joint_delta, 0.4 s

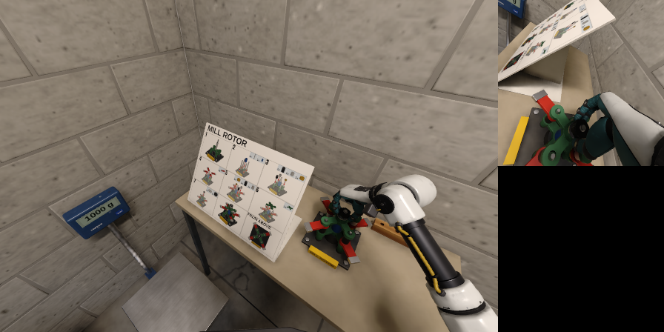R joints 8 44 117 54 -80 -6, 451 -331 160, 0 0 -100, 89 45 0, 28, tips 10 22 124, 25 63 125, 7 66 125, -10 43 56, -22 42 51. Torso joints 434. Base. Camera 75 -8 696, 76 -3 -65, -4 -100 0

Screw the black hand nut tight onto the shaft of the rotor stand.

R504501500489495513507t500495500i500505501m500504500r499500500l501500501 B500500500
